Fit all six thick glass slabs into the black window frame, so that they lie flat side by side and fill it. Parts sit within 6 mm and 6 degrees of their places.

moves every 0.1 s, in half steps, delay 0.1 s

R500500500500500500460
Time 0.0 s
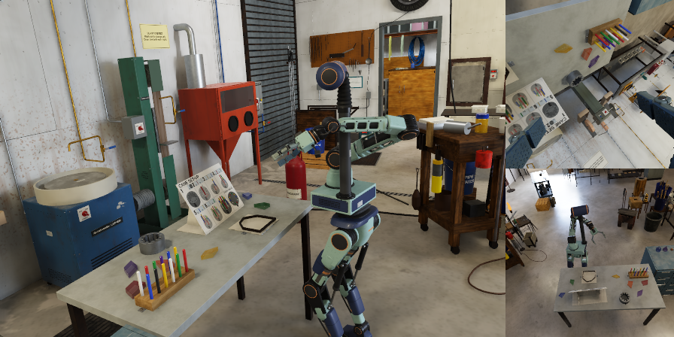C516 R517611645413550496479457412138e664588662

R498492494499498503460
R494478487498498511460
R491456475496494522460
R488430460493492533460
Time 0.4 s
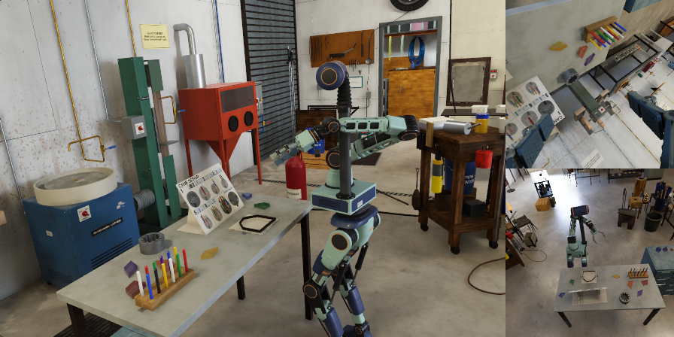C516 R515608644411545494483455412111e664589662

R488406450489490541466
R489386440486488550500
R496378440481488554500
R506376443477490552500
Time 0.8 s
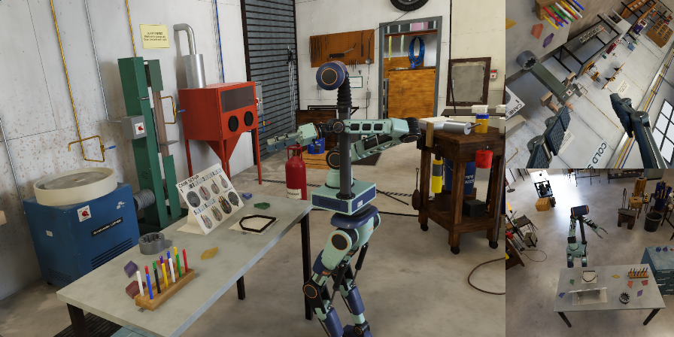C516 R513587632402513484506446416070e666592663

R515374447467490548500e496484508
R524374450458488545500
R533374456451486542500
R538382467445486537500e491506482
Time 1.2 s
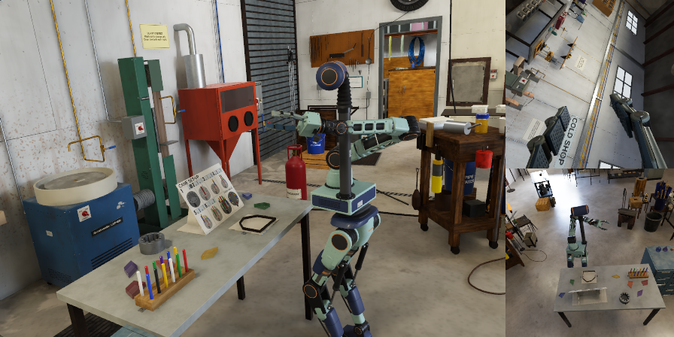C516 R516560621406474479533433434070e665590663

R544386473437482532500e490518471
R548392478435480529500
R550398486433478525500
R551404490433476523500
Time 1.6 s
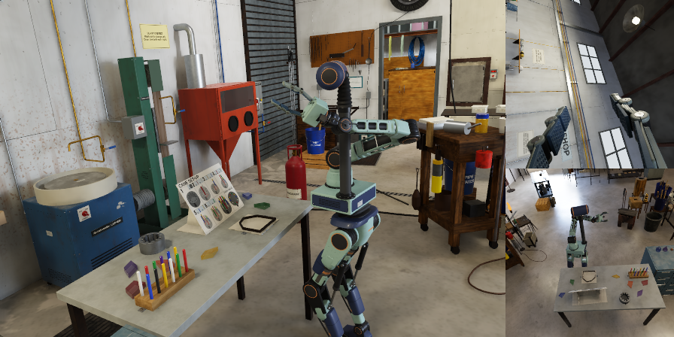C516 R526535615417445487556421475070e663592658

R551410497433476518500
R553414503431474515500
R553422508433474511500
R552426513431472508500
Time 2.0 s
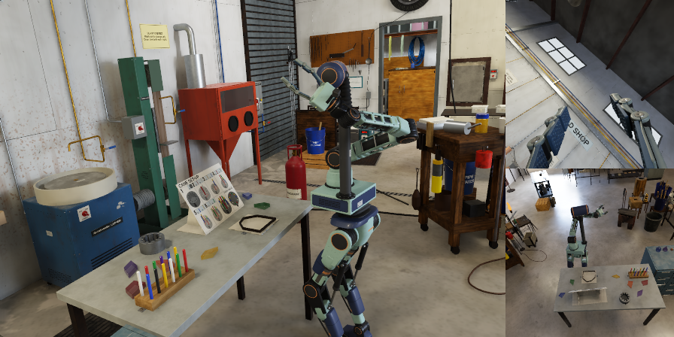C516 R537516615426433505566429525070e660591656

R554428519428472504500
R554434524431472500500
R553440529430472496500
R550446536432472492500
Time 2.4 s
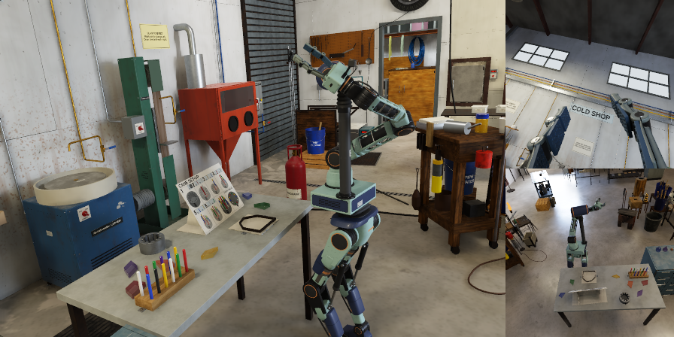C516 R549501619424440524557457570070e657583659

R549450544432470488500
R547454556431470486500
R540462564433472482500e479442555
R536472572432472478500e476442562
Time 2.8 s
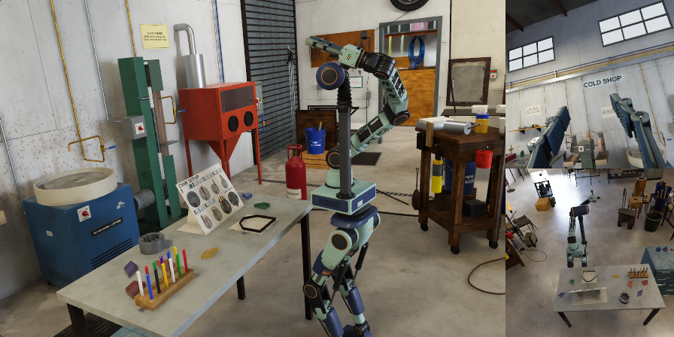C516 R559490629413463532536496593070e654571667

R527482583435474474500e477446566
R516492593435476471500e474448573
R500506601437482467500e468450574
R482518610440486461500e460450577
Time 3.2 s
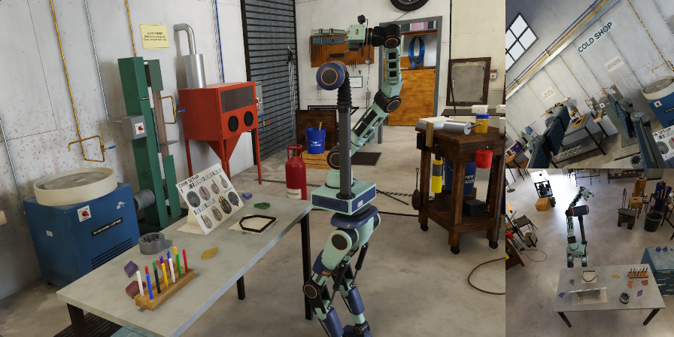C516 R565487647403497524521538590070e649559682

R464532613445494457500e456454570
R451548610453500454500e450460562
R441562599463506455500e452470551
R433574595473512456500e456476542
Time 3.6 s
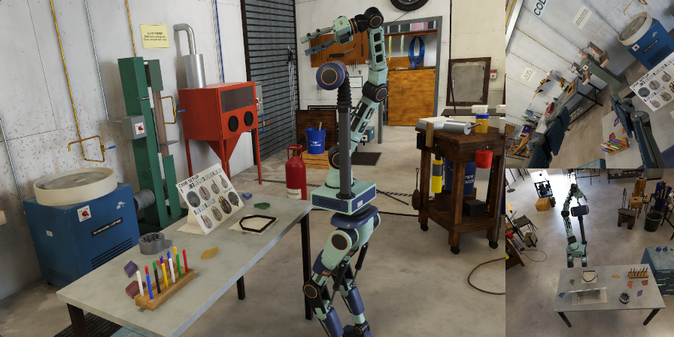C516 R557495671407535513533562571070e640549699

R432584589481514457500
R433594580488514457500
R435602579491516458500
R436604574495516460500
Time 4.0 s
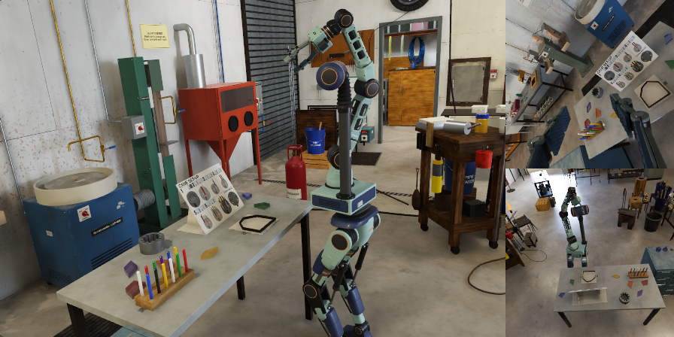C516 R543514690424564514558556559070e633545707

R439604567498512465500
R441608566501512468500
R445612565500510471500
R447614564501508473500e479492509
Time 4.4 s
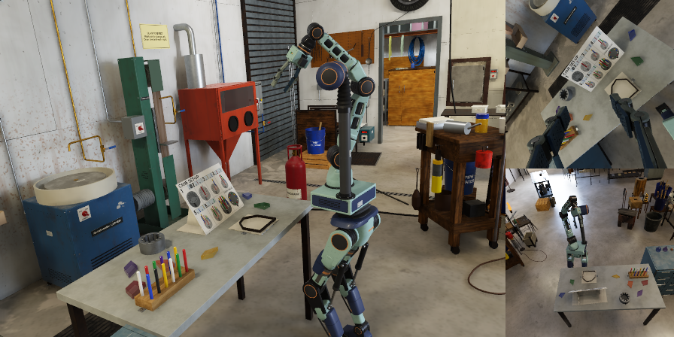C516 R530538705445581518576540551070e628544709

R448616563502506474500e478492510
R451616559503504476500
R455618559503504479500
R457618558502502482500
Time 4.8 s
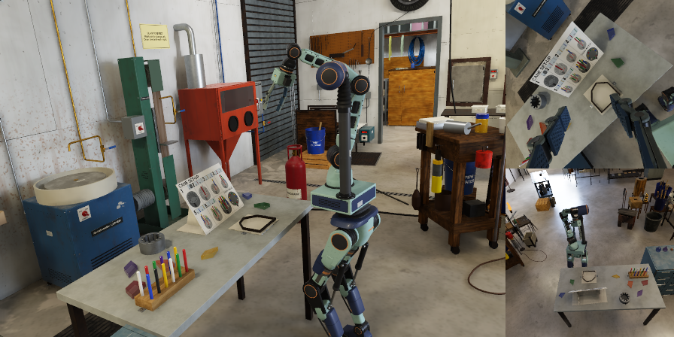C516 R520560717461590521584526548070e624542710

R459616558504500485500
R461616557504500488500
R463618556504498488500
R466620557505496489500
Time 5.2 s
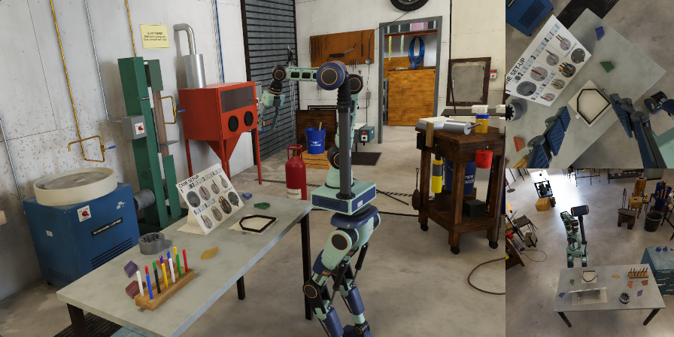C516 R511590731474594523587512548070e616540710

R467624558503496491500
R470622556504494492500
R472622555506492494500
R474626555506490494500
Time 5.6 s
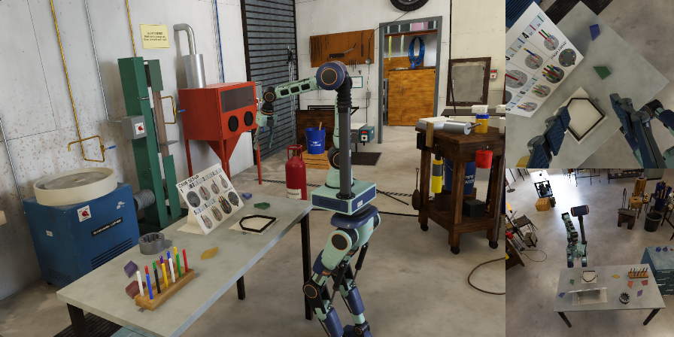C516 R504617744481595524586504551070e605539711

R476624554504488495500
R478626553504486495500
R482628553503486498500
R487628552503484501500
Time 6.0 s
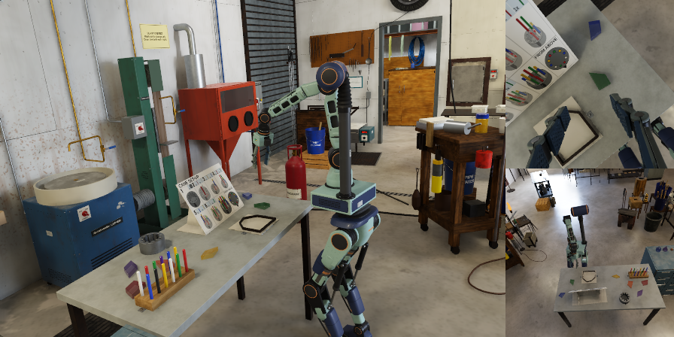C516 R500644755485596525581498558070e589539713

R490624550503482501500
R493620548504482502500e417526524
R497614545502482503500
R503608544501482504500
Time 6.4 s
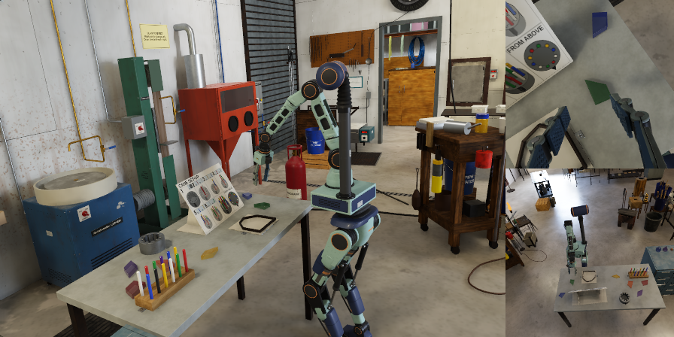C516 R499672766483596524574497567070e570544718

R505598540501484504500
R504582531501486504500
R502560521501488504500
R500540514499492506500
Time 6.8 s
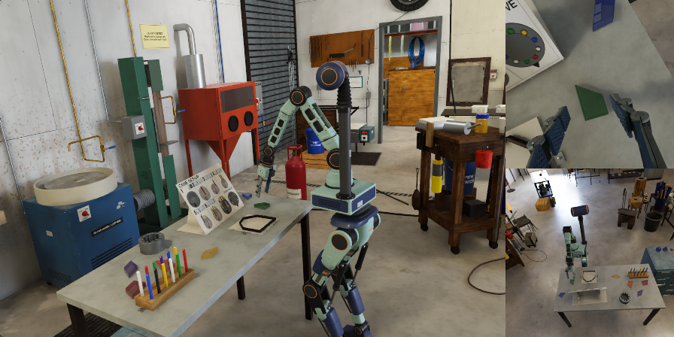C516 R501692774478595521566498575070e557551730

R500520507
R499508503
hold
hold
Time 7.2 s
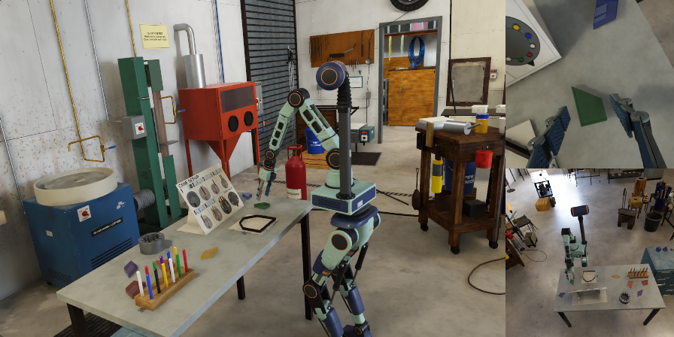C516 R501696775476595520564500577070e555554735

R500500500
R499506498
R498516497500500500491
R496528498
R496538498
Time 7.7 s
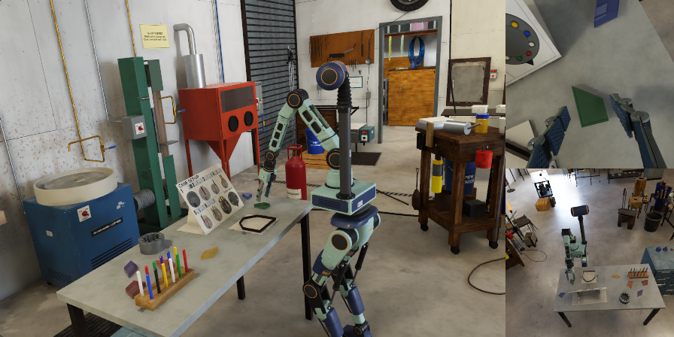C516 R500698775476595520564500577067e554555735

R499536498500498500500
R500528500
R500516500
R500506500
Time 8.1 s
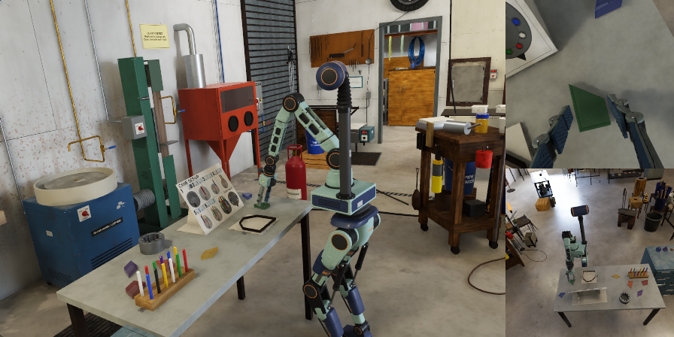C516 R500705775476595520564500577061e548559738

R500502500
hold
hold
R500500500500500500480
hold
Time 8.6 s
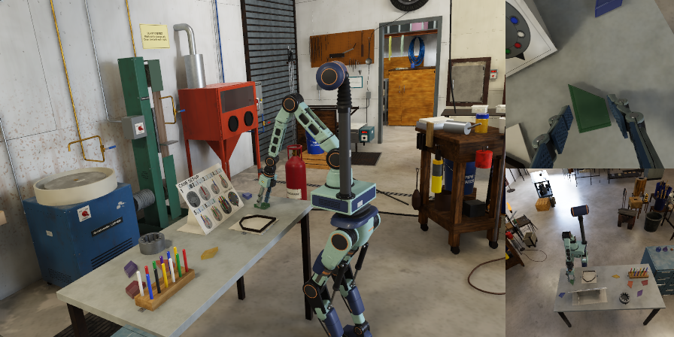C516 R500706775475595520564500577061e548560738

hold
hold
hold
hold
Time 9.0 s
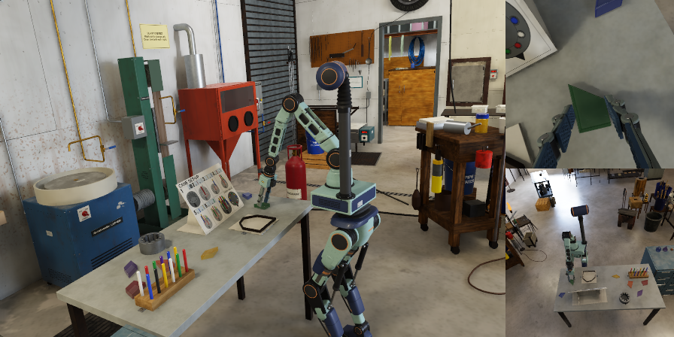C516 R500706775475595520564500577052e548560738

hold
hold
R501492497
R501482494
R500466486
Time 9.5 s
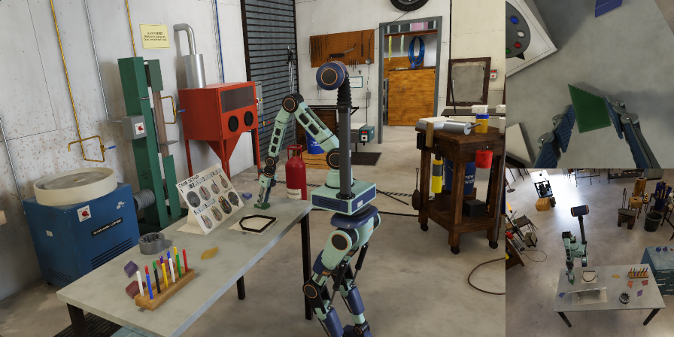C516 R500705774476595520564500577051e548560738

R501452473498498501500
R504440449497496502500
R506438429497494502500
R506450412497492502500
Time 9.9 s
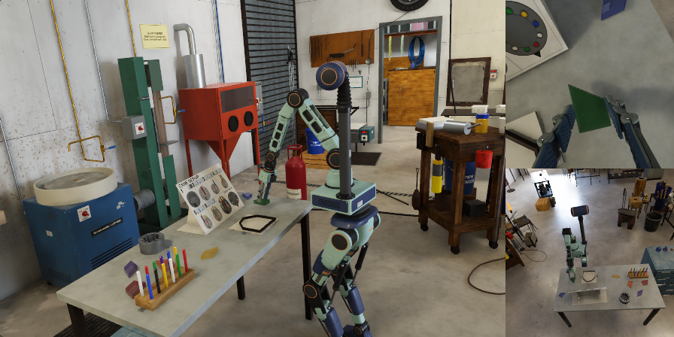C516 R500696768474595518563502578051e556553732

R505466403496490501500
R506484397497490499500
R506500393497492499500
R506518400500492500500
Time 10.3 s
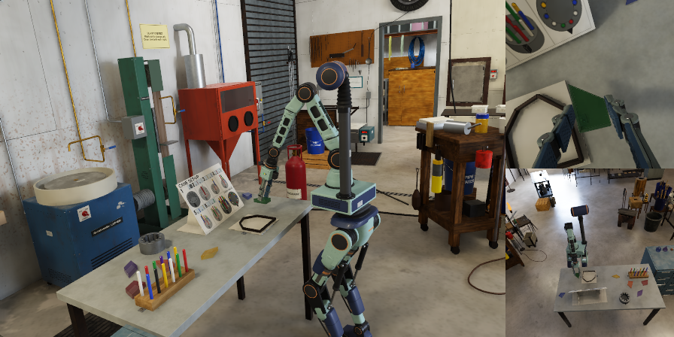C516 R502688748472595515557504582051e564546719

R506530407502492499500
R507536421503494498500
R507534438503496498500
R504526456503496498500
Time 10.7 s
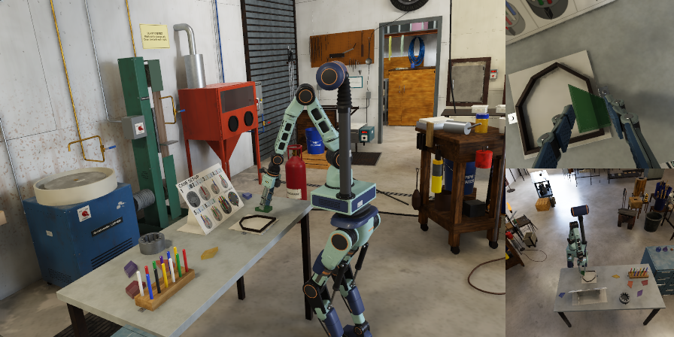C516 R503693728472595515553502585051e559548704

R501516473
hold
R501502497
hold
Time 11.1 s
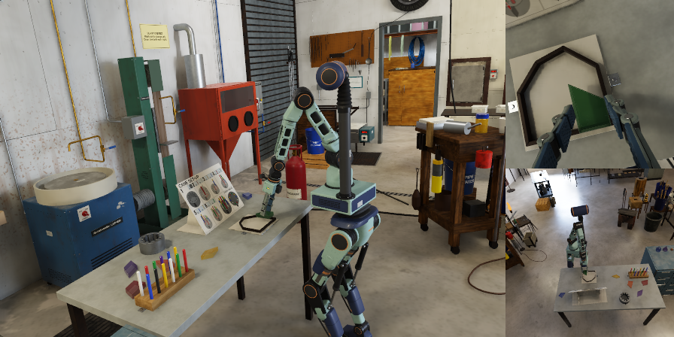C516 R503698722473595516552500586051e556551697

hold
R499500498
R499502498
R500506500
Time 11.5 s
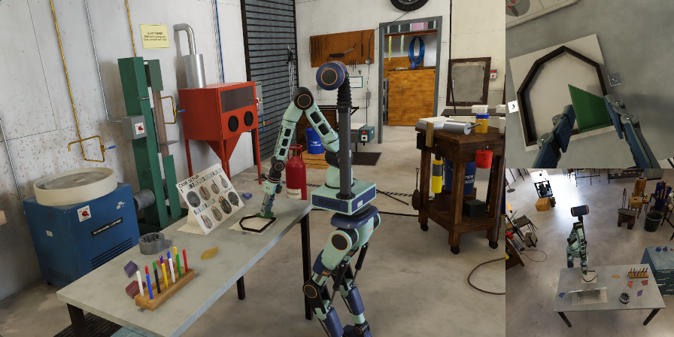C516 R503698721473595516552500586051e556551697

R500508500
R500510500
R500510500
R500510500
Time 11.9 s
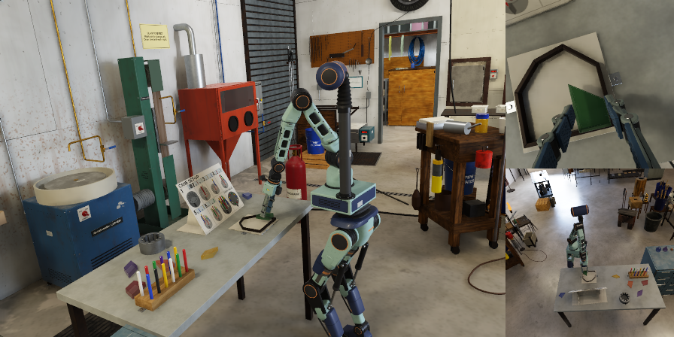C516 R503700721473595516552500586051e554552697

R500508500
R500508500
R500508500
R500508500
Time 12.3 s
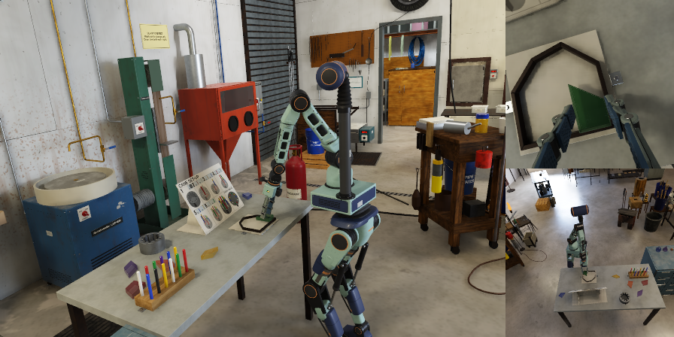C516 R503702721473595516552500586051e551553696

R500508500
R502508499
R502506499
R500504500
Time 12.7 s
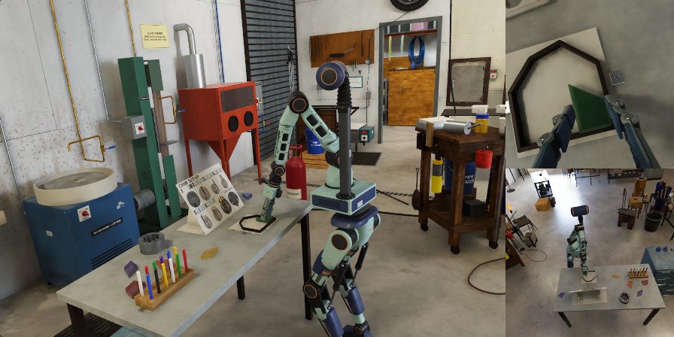C516 R503704721473595516552500586051e549555696

hold
hold
R500502500500500500510
R500502500500500500507
hold
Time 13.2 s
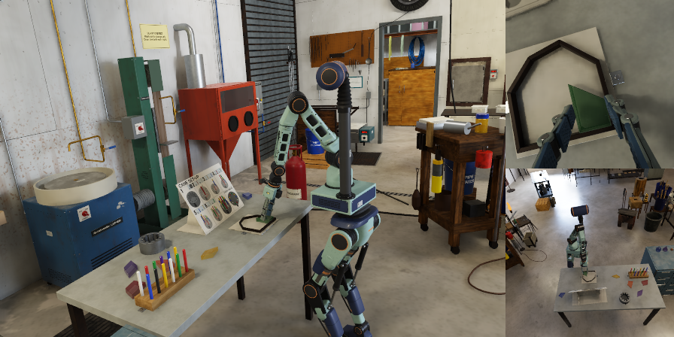C516 R503704721473595516552500586052e549555695

hold
hold
hold
R501492504502498499500
R499482510502494499500
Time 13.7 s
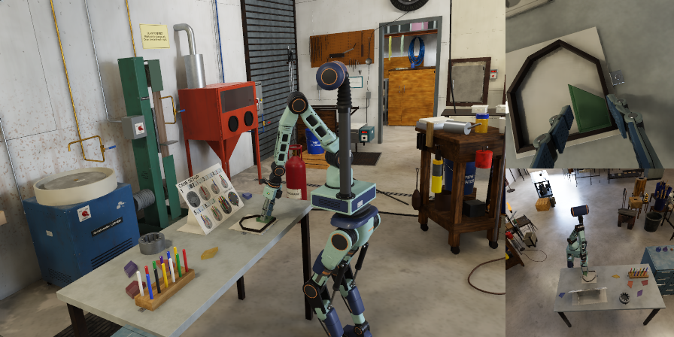C516 R503704721473595516552500586059e549555696

R494470528504480499500
R489464548508466497505
R483462564510456493500
R479462577513450494500
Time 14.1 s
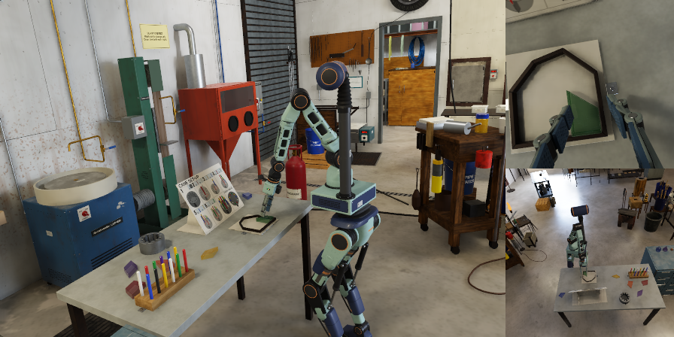C516 R502699727472595515539497592059e553551702

R480464585514444493500
R478468594519436492500e528494592
R473468607522428493500e524500587
R470476614525422491500e517508583
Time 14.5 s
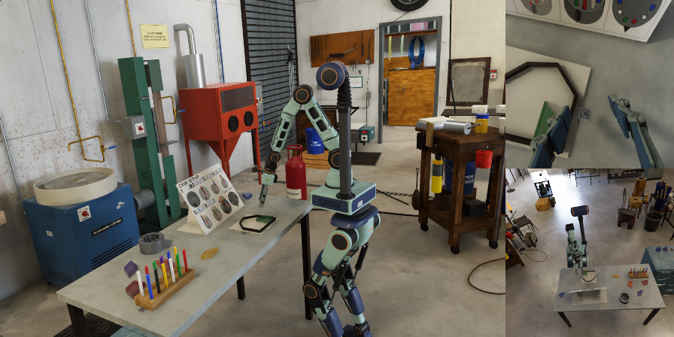C516 R498692742471595514503487599064e560548722

R470484618530420487500e511518582
R472492620533420485500
R470498618533420485500
R469506616533420485500
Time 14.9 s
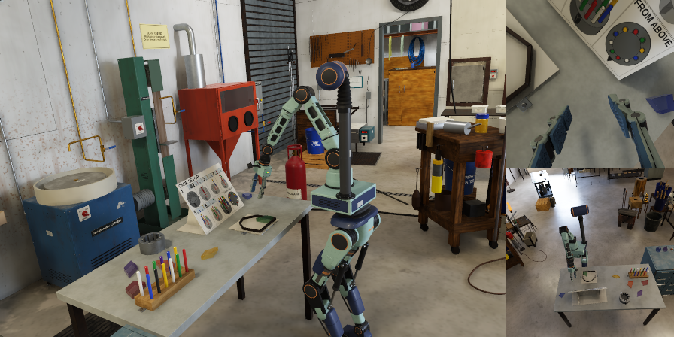C516 R491687770471594516441470575064e563552740

R470512618534422482500
R470516611532424479500
R469520602531430477500
R470526596529434476500
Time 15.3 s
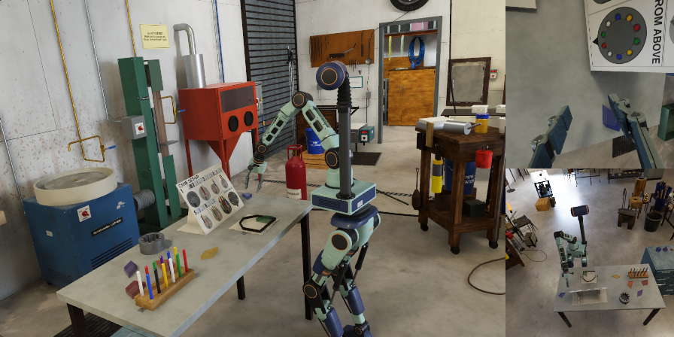C516 R485689795474594521407469520064e562562758

R470528592527436472500
R474526580524444475500
R478522565519454478500
R485516546513468484500
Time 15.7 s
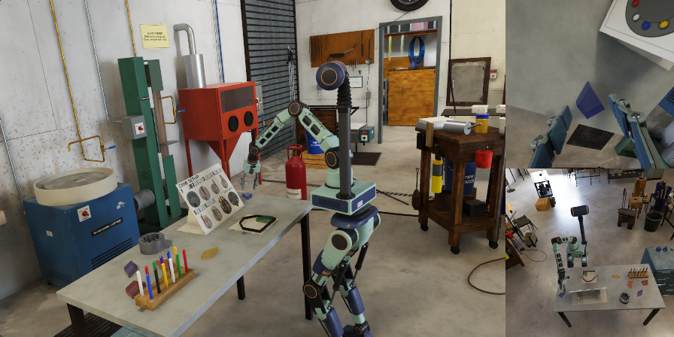C516 R479695815481594528405489471064e557575770

R487510528508480490500
R493504512505490497500
hold
hold
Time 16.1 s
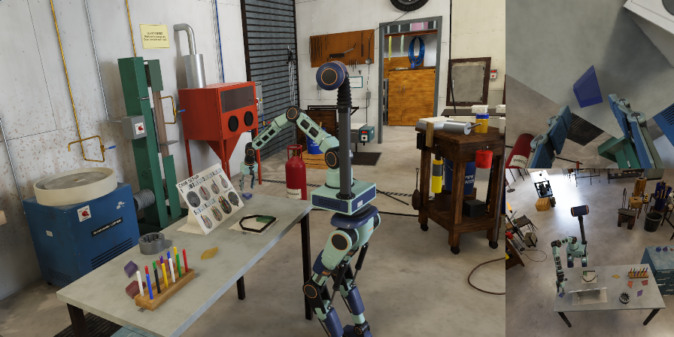C516 R476697822484594530411500454064e555582773

hold
R500506500
R500514500500500500491
R498526501
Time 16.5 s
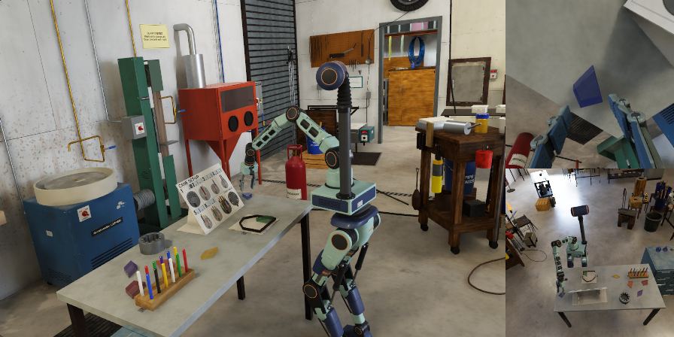C516 R476697822483594531411499454063e555582773

R498532501
R500530500
R500524500
R500514500
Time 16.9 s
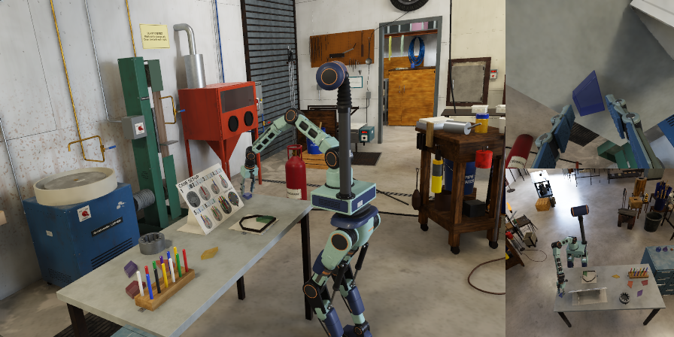C516 R476704822484594531411500454055e552585774

R500508500
hold
hold
R500500500500498500480
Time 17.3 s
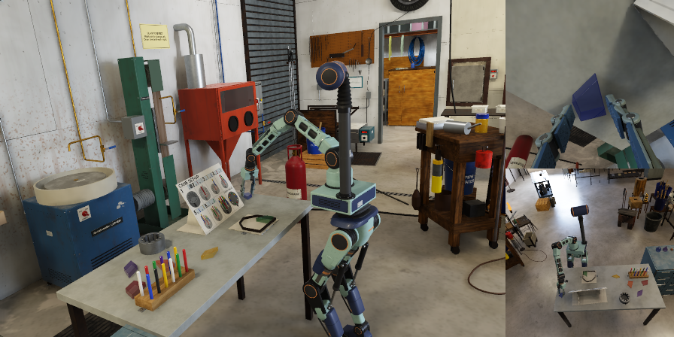C516 R476706822483594531411499454055e552586774

hold
R500500500500500500500
hold
hold
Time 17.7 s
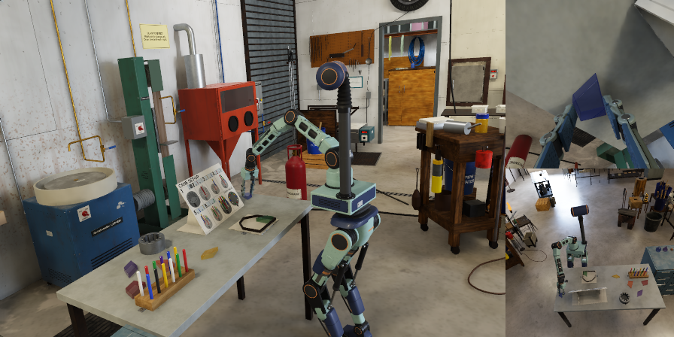C516 R476706822483594531411499454046e552586774

hold
hold
hold
R502492499
R501482494498502501500
